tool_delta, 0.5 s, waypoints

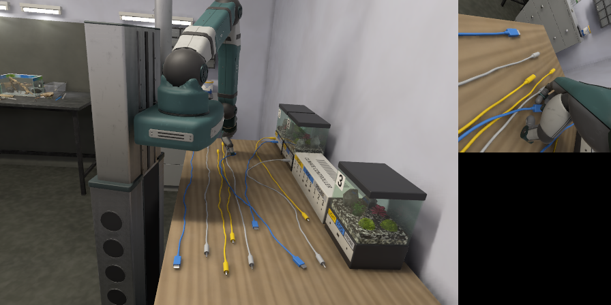R 46 483 1247, 33 93 -14, -17 20 96, 18, tips 17 23 107, 17 70 108, 7 43 74. Base. Camera 491, 3 35 94, 100 -8 0

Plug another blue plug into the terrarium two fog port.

R494496503500500501501t500500500i500500500m500500499 B500500500
